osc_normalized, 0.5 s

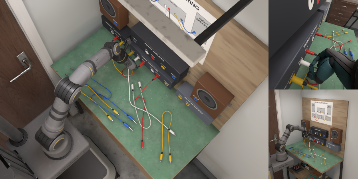R 605 58 115, 49 31 -81, -9 -91 -40, 0, tips 14 29 91, 16 45 91, 5 37 58. Base. Camera 86 -510 1593, 26 28 -92, 73 -68 0

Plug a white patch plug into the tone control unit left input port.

[-0.006, -0.004, 0.020, 0.000, 0.000, 0.000, 0.69, 0.000, -0.014, -0.005, -0.009, 0.051, -0.003, 0.000, -0.001, 0.014, 0.000, 0.000, 0.000]
